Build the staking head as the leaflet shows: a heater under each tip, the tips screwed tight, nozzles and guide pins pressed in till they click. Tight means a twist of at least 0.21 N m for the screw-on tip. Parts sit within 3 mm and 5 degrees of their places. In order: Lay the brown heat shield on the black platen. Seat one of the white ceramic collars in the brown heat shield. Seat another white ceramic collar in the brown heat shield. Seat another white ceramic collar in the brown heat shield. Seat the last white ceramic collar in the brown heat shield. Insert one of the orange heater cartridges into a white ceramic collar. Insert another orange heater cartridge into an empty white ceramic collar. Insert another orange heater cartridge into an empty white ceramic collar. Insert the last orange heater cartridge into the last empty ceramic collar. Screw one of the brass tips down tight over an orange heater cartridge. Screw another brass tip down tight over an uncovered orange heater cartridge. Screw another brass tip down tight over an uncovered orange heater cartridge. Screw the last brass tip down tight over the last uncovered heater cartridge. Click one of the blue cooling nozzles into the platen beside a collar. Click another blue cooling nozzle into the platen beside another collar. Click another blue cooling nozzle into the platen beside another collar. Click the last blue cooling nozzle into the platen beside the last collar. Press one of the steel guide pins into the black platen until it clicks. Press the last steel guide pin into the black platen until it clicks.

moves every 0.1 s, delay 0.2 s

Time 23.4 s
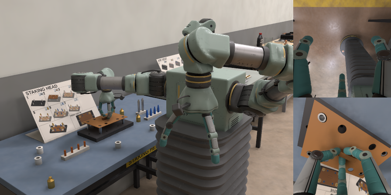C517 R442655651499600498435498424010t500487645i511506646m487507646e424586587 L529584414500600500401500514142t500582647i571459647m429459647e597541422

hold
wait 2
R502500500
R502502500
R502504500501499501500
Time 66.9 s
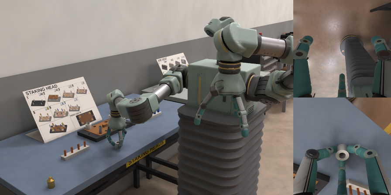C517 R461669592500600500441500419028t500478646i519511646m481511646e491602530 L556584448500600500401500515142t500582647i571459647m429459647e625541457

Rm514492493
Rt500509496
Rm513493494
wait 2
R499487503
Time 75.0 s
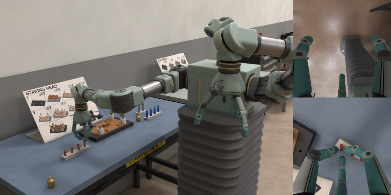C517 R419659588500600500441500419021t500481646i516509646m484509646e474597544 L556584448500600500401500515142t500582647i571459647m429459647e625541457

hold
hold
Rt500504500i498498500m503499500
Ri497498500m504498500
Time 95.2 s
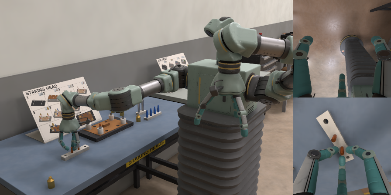C517 R407663572500600500489500401017t500484646i514509646m486508646e472595546 L556584448500600500401500515142t500582647i571459647m429459647e625541457

Rt500504500i496498500m504498500
Rt500504500i496498500m504498500
Rt500502499i498498499m503498499
Rt500506497i492495495m508495495
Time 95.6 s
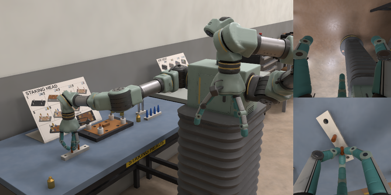C517 R407663572500600500489500401009t500488646i511507646m489506647e472595546 L556584448500600500401500515142t500582647i571459647m429459647e625541457

Rt500510494i486492491m513492491
Rt500512494i485492491m515491491
Rt500511494m514492491
Ri487492492
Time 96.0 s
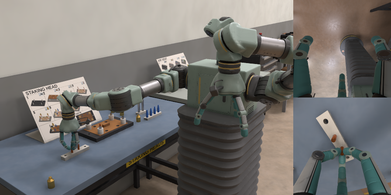C517 R407663572500600500489500401005t500490645i509505645m491505645e472595546 L556584448500600500401500515142t500582647i571459647m429459647e625541457

hold
hold
R501484501
R502470503
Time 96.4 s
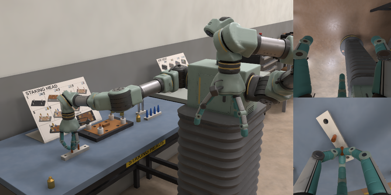C517 R407663572500600500489500401005t500490645i509505645m491505645e472595546 L556584448500600500401500515142t500582647i571459647m429459647e625541457

R506458512
R511457525
R519463544500500499500
R525471559
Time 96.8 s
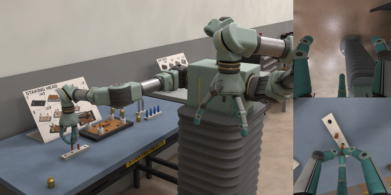C517 R408653575499600500489500401005t500490645i509505645m491505645e472587545 L556584448500600500401500515142t500582647i571459647m429459647e625541457

R529481569
R531487573e485477525
R532491573
R532492573
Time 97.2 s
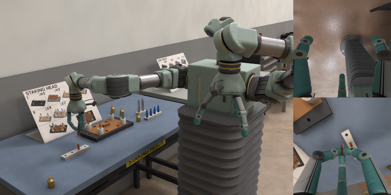C517 R415645596500600500489500401005t500490645i509505645m491505645e468579551 L556584448500600500401500515142t500582647i571459647m429459647e625541457

R533492573
R533492574
R533492574
R532492574
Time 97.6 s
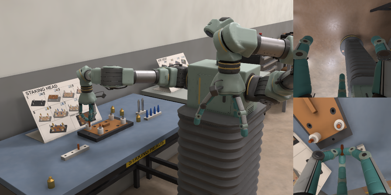C517 R425643621500600500489500401005t500490645i509505645m491505645e461572563 L556584448500600500401500515142t500582647i571459647m429459647e625541457

R532492574
R532492574
R532492573
R532492572
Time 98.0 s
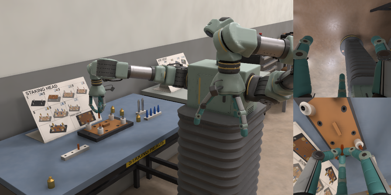C517 R433641646500600500489500401005t500490645i509505645m491505645e455567581 L556584448500600500401500515142t500582647i571459647m429459647e624541457

R529495565
R525499554
R518507537e499503534
R511514521e499506520
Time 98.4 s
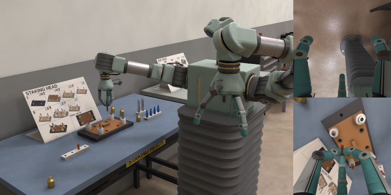C517 R441639666501600500489500401005t500490645i509505645m491505645e452565597 L556584448500600500401500515142t500582647i571459647m429459647e624541457

R505513508e499506508
Re499505502
hold
hold
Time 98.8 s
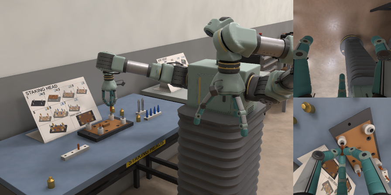C517 R444644674501600500489500401005t500490645i509505645m491505645e451566607 L556584448500600500401500515142t500582647i571459647m429459647e624541457

hold
hold
hold
hold
hold
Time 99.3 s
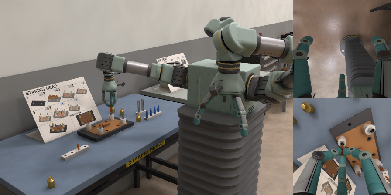C517 R444644674501600500489500401005t500490645i509505645m491505645e451567607 L556584448500600500401500515142t500582647i571459647m429459647e624541457

R502498499
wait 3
R501499500
R501500500
R500502500
R501504500
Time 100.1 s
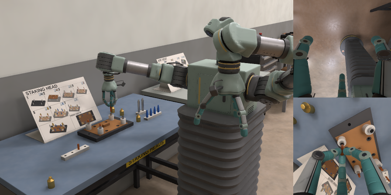C517 R444644673501600500489500401005t500490645i509505645m491505645e451567607 L556584448500600500401500515142t500582647i571459647m429459647e624541457

R501505500
R502505501
R502505501
R502505501
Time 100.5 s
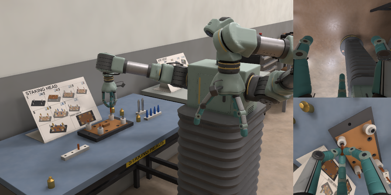C517 R444645673500600500489500401005t500490645i509505645m491505645e451568607 L556584448500600500401500515142t500582647i571459647m429459647e624541457

R501504500
R501502500
hold
hold
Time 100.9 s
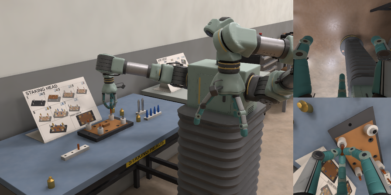C517 R444648673501600500489500401005t500490645i509505645m491505645e451569607 L556584448500600500401500515142t500582647i571459647m429459647e624541457

R502499500
Ri486493492m513492492
hold
hold
R501504500
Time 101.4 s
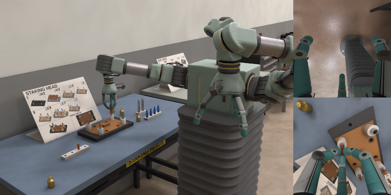C517 R444648673501600500489500401005t500490645i509506645m491505645e451569607 L556584448500600500401500515142t500582647i571459647m429459647e624541457

R502509500
R502513500
R502514500
R501511500
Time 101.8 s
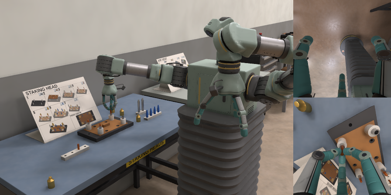C517 R444650673501600500489500401005t500490645i509506645m491505645e451570607 L556584448500600500401500515142t500582647i571459647m429459647e624541457

R501508500t500508496i490494494m510494494
Rt500503498i496498498m503498498
Rt500499500i501500500m499500500
Rt500498500i502501500m498501500
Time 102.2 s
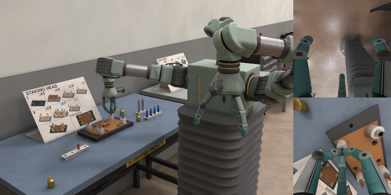C517 R444654673501600500489500401005t500489645i509506646m491505646e450573608 L556584448500600500401500515142t500582647i571459647m429459647e624541457

Rt500497500i503502500m498502500
Rm498501500
Rt500498500m498501500
Rt500498500i502501500m498501500
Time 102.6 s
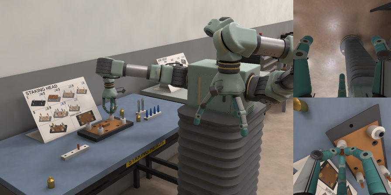C517 R444654673501600500489500401012t500486646i512507646m488507646e450573608 L556584448500600500401500515142t500582647i571459647m429459647e624541457

Rt500498501i502501501m498501501
Rt500498501m498501501
hold
Ri501500500
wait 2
R501486499t500498500i502501500m498501500
R500474496
R495469483
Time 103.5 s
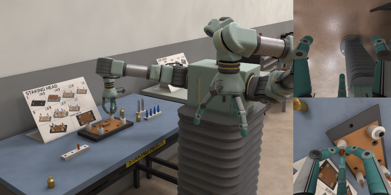C517 R444654673501600500489500401019t500483647i515509646m485508647e450573608 L556584448500600500401500515142t500582647i571459647m429459647e624541457

R490473468
R482483450
R477492437
R474498428
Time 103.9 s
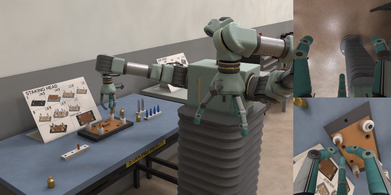C517 R442646667500600500489500401021t500481647i516510646m484509647e451568602 L556584448500600500401500515142t500582647i571459647m429459647e624541457

R474501425
R473502425499500500500
R474503426
R474503425
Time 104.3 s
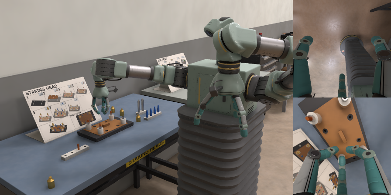C517 R434645643500600501489501401022t500481647i516510646m484509647e454569582 L556584448500600500401500515142t500582647i571459647m429459647e624541457

R474503425
R473503425e523514450
R473503425e523513456
R473503425
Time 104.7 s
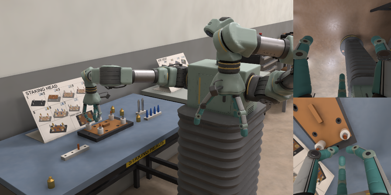C517 R426647618500600500489500401022t500481647i516510646m484509647e461573563 L556584448500600500401500515142t500582647i571459647m429459647e624541457

R474504426
R476509433
R480515443
R487523462
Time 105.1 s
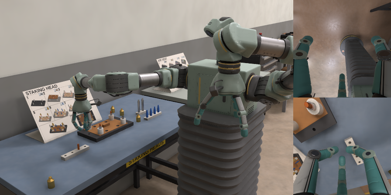C517 R417649590501600500489500401022t500481647i516510646m484509647e470579547 L556584448500600500401500515142t500582647i571459647m429459647e625541457

R493525479
R498519492
R500510498
hold
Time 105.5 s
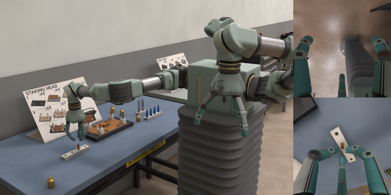C517 R413656580501600500489500401022t500481647i516510646m484509647e472586544 L556584448500600500401500515142t500582647i571459647m429459647e625541457

hold
hold
R501505501500500501500
R500512502
R500515502
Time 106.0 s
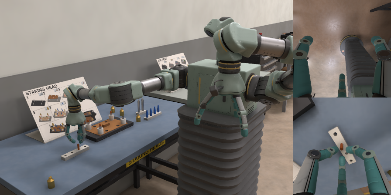C517 R413657580500600500489500401022t500481647i516510646m484509647e472588544 L556584448500600500401500515142t500582647i571459647m429459647e625541457

R500514502
R501509501
hold
hold
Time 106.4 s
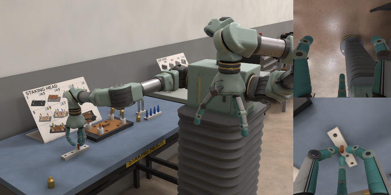C517 R413662580500600500489500401022t500481647i516510646m484509647e472592545 L556584448500600500401500515142t500582647i571459647m429459647e625541457

Rt500504500i497498500m504498500
Rt500505500i496498500
Rt500505500i496498500m505498500
Rt500505500i496497500m505497500
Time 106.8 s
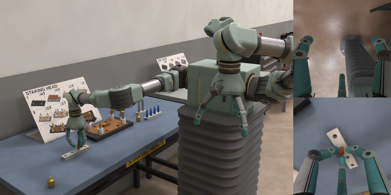C517 R413663580500600500489500401018t500483647i515509647m485508647e472593545 L556584448500600500401500515142t500582647i571459647m429459647e625541457

Rt500504500i496497500
Rt500502499i497498499m503498499
Rt500506497i492495495m509495495
Rt500511494i487493491m514492491
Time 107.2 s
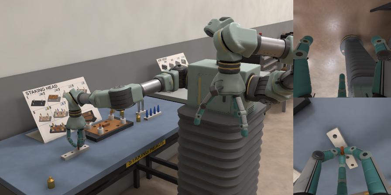C517 R413663580500600500489500401008t500489647i511506647m490506647e472593545 L556584448500600500401500515142t500582647i571459647m429459647e625541457

Ri487493492m514492491
Rt500511494i486493492m514492491
Rt500511494i486492492m515492491
hold
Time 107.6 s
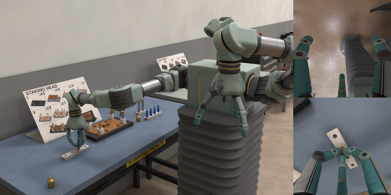C517 R413663580500600500489500401005t500490646i510505645m491505646e472593545 L556584448500600500401500515142t500582647i571459647m429459647e625541457

Ri486492491
hold
hold
hold
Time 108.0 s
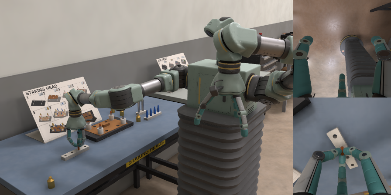C517 R413663580500600500489500401005t500490646i510505646m491505646e472593545 L556584448500600500401500515142t500582647i571459647m429459647e625541457

R501484501
R502470503
R508458511500497500500e500466499 Le497500500
R516456521500494500500e500460501
R527461536500489500500
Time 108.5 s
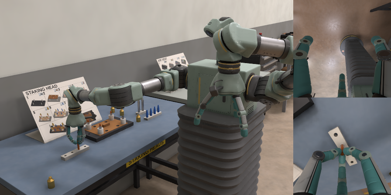C517 R413656581500600500490500401005t500490646i510505646m491505646e472587544 L556584448500600500401500515142t500582647i571459647m429459647e625541457

R536469550500485500500
R543477559501482500500
R546483563501481500500
R547487564501481499500
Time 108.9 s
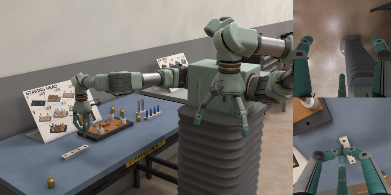C517 R421646593499600500502500400005t500490646i510505646m491505646e472576546 L556584448500600500401500515142t500582647i571459647m429459647e625540457

R547488564500481499500e486466535
R547488564500480499500e485465542
R547488564500480499500e486465547
R547489564501480500500e487468551
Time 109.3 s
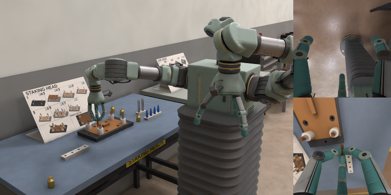C517 R437641617499600500526500403005t500490646i510505646m491505646e466562558 L556584448500600500401500515142t500582647i571459647m429459647e625541457

R547489564501480500500e489469556
R547489564501480500500e492471560
R546491562501481499500e495474563
R542498555501483499500e496482559
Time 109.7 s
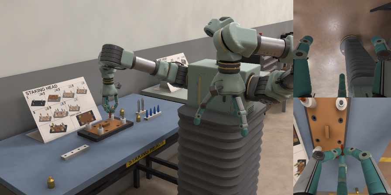C517 R451638639499600500547500412005t500490646i510505646m491505646e462550577 L556584448500600500401500515142t500582647i571459647m429459647e625540457

R535506546500486499500e495493551
R524515531500491500500e494503537
R513521517e493511522
R506517506e495510509
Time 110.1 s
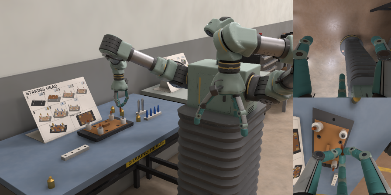C517 R462639656500600499562500421005t500490646i510505646m491505646e459546596 L556584448500600500401500515142t500582647i571459647m429459647e624541457

hold
R502502500501500500500
hold
hold
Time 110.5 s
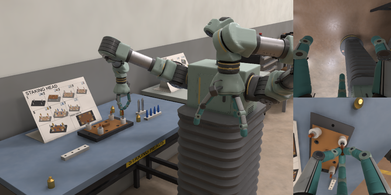C517 R463644658500600500563500422005t500490646i510505646m491505646e458548599 L556584448500600500401500515142t500582647i571459647m429459647e624541457

hold
R501499500
R501501500
R501503499
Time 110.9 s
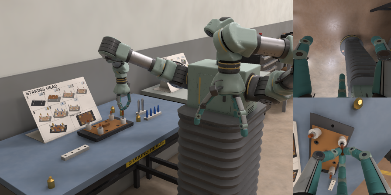C517 R463644658500600500563500422005t500490646i510505646m491505646e458548599 L556584448500600500401500515142t500582647i571459647m429459647e624541457

R501505499
R501505500
R502505500
R502505501
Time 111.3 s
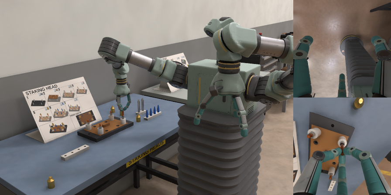C517 R463646657500600500563500422005t500490646i510505646m491505646e457549599 L556584448500600500401500515142t500582647i571459647m429459647e624541457

R502505500
R501504500
hold
hold
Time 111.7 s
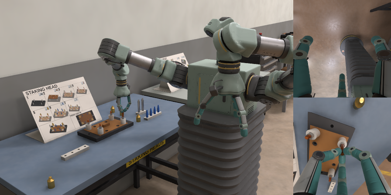C517 R463648657500600500563500422005t500490646i510505646m491505646e457551599 L556584448500600500401500515142t500582647i571459647m429459647e624541457

hold
R502504500
R502509500
R502514500
R502514500
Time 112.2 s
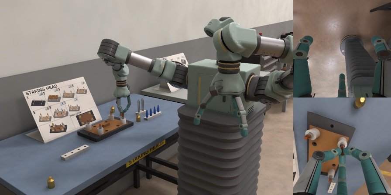C517 R463649657500600500563500422005t500490646i510505646m491505646e456552600 L556584448500600500401500515142t500582647i571459647m429459647e624541457

R502511501
R501508500t500509495i490494494m511493493
Rt500503499i496498498m504498498
Rt500499500i501500500m499500500
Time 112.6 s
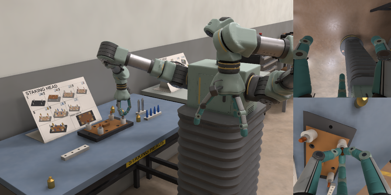C517 R463653657500600500563500422005t500490646i510505646m491505646e455554601 L556584448500600500401500515142t500582647i571459647m429459647e624541457

Rt500498500i502501500m498501500
Rt500497500i503501500m498502500
Rt500497500i503502500m497502500
Ri502501500m497502500
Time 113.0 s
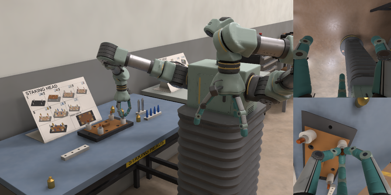C517 R463654657500600500563500422010t500487646i512506646m489506646e455555601 L556584448500600500401500515142t500582647i571459647m429459647e624541457

Rt500498500i501501500
Rt500498500m498501500
Rt500498500i501501500
hold
hold
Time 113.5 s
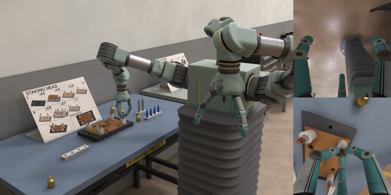C517 R463654657500600500563500422016t500484646i514508646m486508646e455555601 L556584448500600500401500515142t500582647i571459647m429459647e624541457

hold
R502488501t500498500i502501500m498501500
R502479504t500495500i504503500m495503500
R501477514t500489500i510506500m490506500
R500483528i508505501
R499493547499500500500
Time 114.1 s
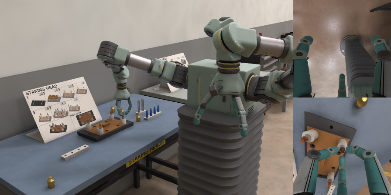C517 R463651658500600500563500422024t500480646i517510646m483510646e455554601 L556584448500600500401500515142t500582647i571459647m429459647e624541457

R497500561
R497505571
R496506574
R497506575
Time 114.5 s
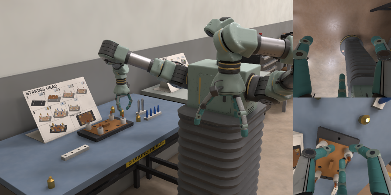C517 R461649676500600499563499422040t500472646i524514647m475514646e455555616 L556584448500600500401500515142t500582647i571459647m429459647e624541457

R497506573
R498507565
R499509554
R500514537
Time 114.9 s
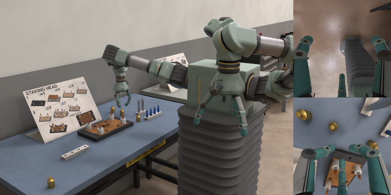C517 R458652700500600499563499422040t500472646i524514647m475514646e458564637 L556584448500600500401500515142t500582647i571459647m429459647e624541457

R500518521
R500514509
hold
hold
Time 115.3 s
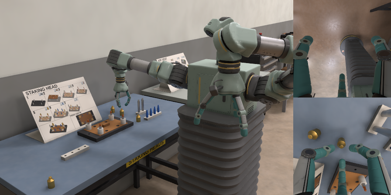C517 R457656709500600499563499422040t500472646i524514647m475514646e460570645 L556584448500600500401500515142t500582647i571459647m429459647e624541457

R502499500
hold
hold
R502509500
